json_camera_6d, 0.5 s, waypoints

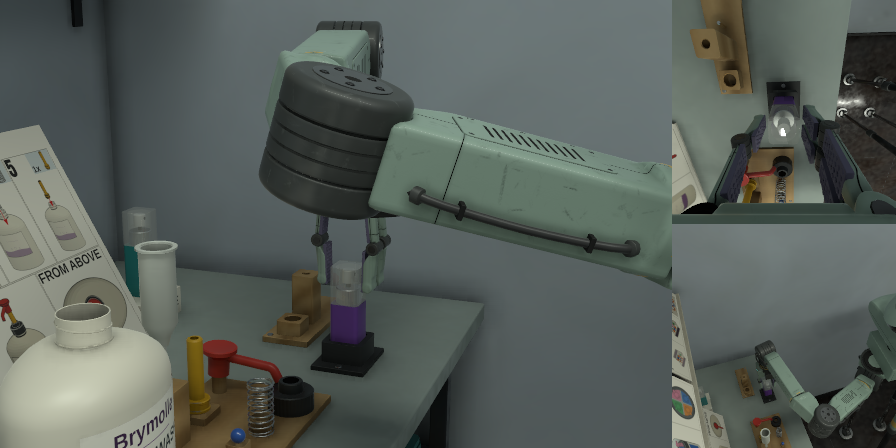R 15 52 1058, 0 97 25, 93 9 -36, 45. Base. Camera 425, 0 -97 -25
{"arm": {"position": [0.015, 0.052, 1.058], "rotation": [0.376, -0.233, 0.897, 0.927, 0.094, -0.364], "gripper": 0.045}, "base": [0.000, 0.000, 0.000]}

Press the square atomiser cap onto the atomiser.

{"arm": {"position": [0.015, 0.010, 1.048], "rotation": [0.377, -0.233, 0.897, 0.926, 0.095, -0.364], "gripper": 0.080}, "base": [0.000, 0.000, 0.000]}
